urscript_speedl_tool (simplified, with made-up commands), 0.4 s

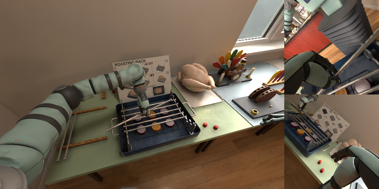R 458 377 188, -19 98 1, -41 -9 91, 80, tips 12 -7 104, 17 85 105, 3 85 106. L -11 455 350, -5 100 -1, -48 -2 87, 5, tips 13 -30 105, 18 -48 104, 4 -48 102. Base. Head 16 37. Camera 629, -2 68 73, 100 3 0

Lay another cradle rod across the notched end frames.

right: speedl(in_tool([-0.002, -0.001, 0.000, 0.00, 0.00, 0.00]), a=5)
right: rq_move(3)
right: set_thumb([0.000, 0.000, 0.000])
right: set_index([0.000, 0.000, 0.000])
right: set_middle([0.000, 0.000, 0.000])
left: speedl(in_tool([-0.138, -0.140, 0.040, 0.01, -0.01, 0.60]), a=5)
left: rq_move(255)
left: set_thumb([0.000, 0.000, 0.000])
left: set_index([0.000, 0.000, 0.000])
left: set_middle([0.000, 0.000, 0.000])
set_base([0.000, 0.000, 0.000])
set_head([0.00, 0.00])
